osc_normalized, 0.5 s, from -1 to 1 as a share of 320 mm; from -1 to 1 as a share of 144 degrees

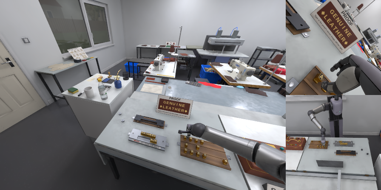R 551 -305 62, 0 0 -100, 95 -31 0, 19, tips 13 18 105, 13 62 106, 5 37 62, -8 34 55. Base. Camera 140 -3 671, 82 0 -57, 0 -100 0

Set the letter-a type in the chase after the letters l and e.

[0.003, 0.002, -0.003, 0.000, 0.000, 0.000, 0.53, 0.000, 0.000, 0.000, 0.000, 0.000, 0.000, 0.000, 0.000, 0.000, 0.000, 0.000, 0.000, 0.000, 0.000, 0.000]
